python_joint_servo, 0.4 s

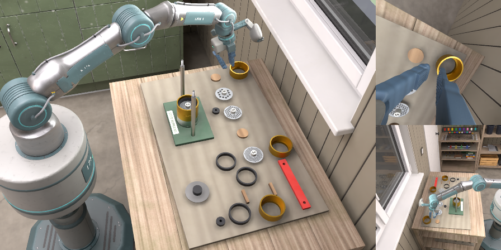R joints -31 66 45 -3 57 104, 724 409 92, 20 7 -98, 92 32 21, 20. Torso joints 200. Base. Camera 492 -837 1182, 3 64 -77, 100 -4 0
arm.servo_j([-0.548, 1.147, 0.792, -0.056, 0.993, 1.813])
arm.gripper.move(0.020)
torso.move(0.200)
base.move(0.000, 0.000, 0.000)

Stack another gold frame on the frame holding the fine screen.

arm.servo_j([-0.550, 1.215, 0.714, -0.062, 0.991, 1.843])
